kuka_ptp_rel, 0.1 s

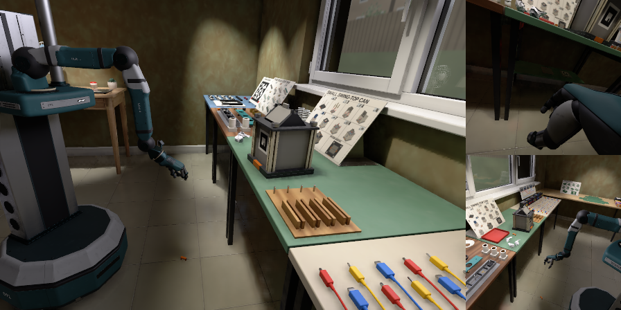R joints -28 79 99 -39 34, 518 281 535, -1 38 -93, 100 3 0, 28, tips 15 17 125, 15 76 126, 6 43 74. Torso joints 562. Base. Camera 1124 -664 1095, -31 88 -36, 94 35 5

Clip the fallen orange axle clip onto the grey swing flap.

SET_torso({t1 -9.0})
